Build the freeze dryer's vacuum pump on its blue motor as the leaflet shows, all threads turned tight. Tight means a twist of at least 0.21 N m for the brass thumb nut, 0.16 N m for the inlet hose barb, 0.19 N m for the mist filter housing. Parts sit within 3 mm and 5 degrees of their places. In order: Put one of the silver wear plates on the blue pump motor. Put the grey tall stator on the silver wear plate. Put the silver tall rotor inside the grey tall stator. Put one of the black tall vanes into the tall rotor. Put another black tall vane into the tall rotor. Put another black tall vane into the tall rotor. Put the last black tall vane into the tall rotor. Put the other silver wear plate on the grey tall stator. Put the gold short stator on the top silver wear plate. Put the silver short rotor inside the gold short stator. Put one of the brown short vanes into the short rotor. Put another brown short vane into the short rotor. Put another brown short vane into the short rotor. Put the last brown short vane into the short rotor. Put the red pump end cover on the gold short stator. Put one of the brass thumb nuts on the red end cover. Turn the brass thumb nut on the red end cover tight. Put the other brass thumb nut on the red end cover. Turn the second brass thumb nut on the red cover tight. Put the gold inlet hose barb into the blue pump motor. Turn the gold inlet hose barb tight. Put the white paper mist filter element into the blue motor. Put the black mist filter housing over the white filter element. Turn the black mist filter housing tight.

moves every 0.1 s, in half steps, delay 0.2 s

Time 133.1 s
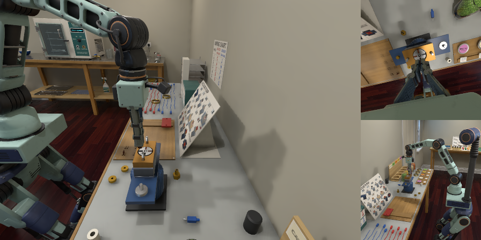C528 R473573353499600500505500400003e392482380

hold
R500504500
R500508500
R498510501
R500508500
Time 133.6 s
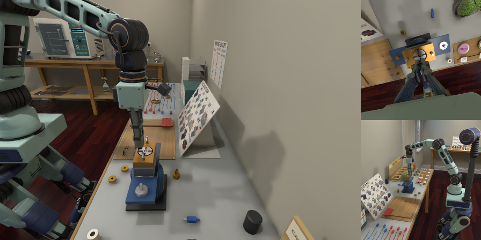C528 R473573353499600500504500400003e392482380

R501508502
R501510502
R500510500
R500508500
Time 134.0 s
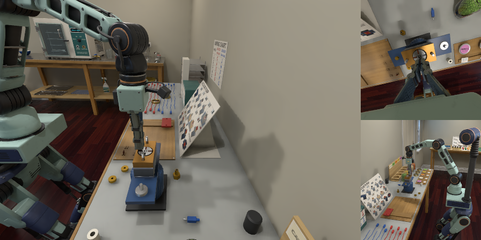C528 R473575353499600500504500400003e393482380

R500508500
R500508500
hold
R500502500
